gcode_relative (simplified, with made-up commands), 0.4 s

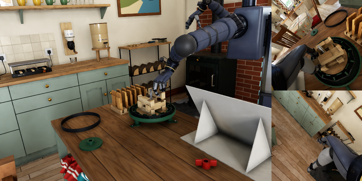R 530 -302 489, 0 0 -100, 100 0 0, 96, tips 15 -12 123, 21 106 124, 4 106 125, -13 107 122, -28 104 102. L 376 408 165, 4 -1 -100, -26 -97 0, 20, tips 15 -29 124, 24 -64 125, 7 -64 125, -10 -42 56, -22 -41 51. Base. Camera -306 1357 560, 64 -70 -30, -75 -66 -7

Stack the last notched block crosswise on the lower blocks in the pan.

T2 G91 G1 X-0.6 Y-0.2 Z-12.5 A0.7 B-0.6 C0.4 S5.3
